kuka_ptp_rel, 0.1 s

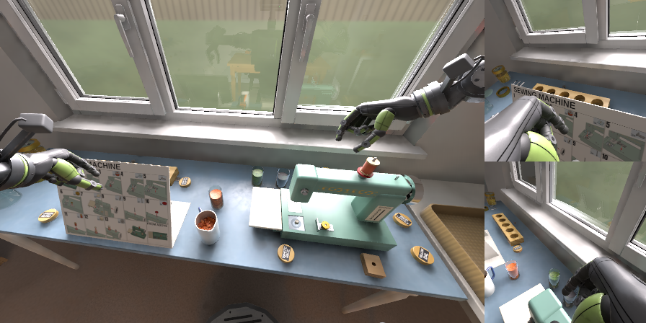R joints 97 82 -74 100 121 -73 11, 423 -324 381, -17 48 -86, 94 34 0, 23, tips 15 21 124, 15 74 126, 6 43 74, -10 40 66, -21 39 60. L joints 79 87 -60 133 69 -77 86, 420 317 324, 20 -32 -93, -85 -52 -1, 24, tips 15 -20 124, 15 -74 125, 7 -43 74, -10 -40 66, -21 -39 59. Torso joints 420. Base. Camera 105 -13 636, 73 -8 -68, -11 -99 0

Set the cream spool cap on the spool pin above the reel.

R: PTP_REL {A1 0.12, A2 -0.28, A3 0.01, A4 0.23, A5 -0.29, A6 0.05, A7 0.52}
L: PTP_REL {A1 -0.17, A2 0.37, A3 -0.14, A4 -0.30, A5 0.13, A6 0.59, A7 -0.41}
L: GRIP(23.3)
SET_base({forward 0.2, left 14.6, turn_left -0.67})
